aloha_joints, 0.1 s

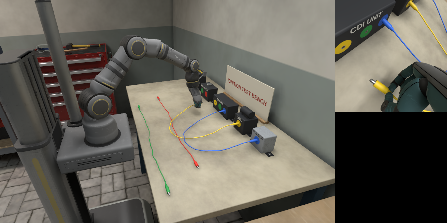R joints -24 39 -7 81 -7 60 114, 539 148 37, 8 46 -88, 0 -89 -46, 0, tips 14 31 90, 16 44 91, 5 38 52. Torso joints 493. Base. Camera 154 -771 535, 21 85 -47, 97 -26 -3
[-0.417, 0.679, -0.120, 1.417, -0.123, 1.039, 1.997, 0.00, 0.014, 0.031, 0.090, 0.016, 0.044, 0.091, 0.005, 0.038, 0.052, 0.493, 0.000, 0.000, 0.000]

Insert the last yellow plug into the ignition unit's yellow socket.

[-0.370, 0.810, -0.123, 1.210, -0.063, 1.102, 2.033, 0.00, 0.016, 0.043, 0.084, 0.018, 0.033, 0.084, 0.005, 0.037, 0.053, 0.493, 0.000, 0.000, 0.000]
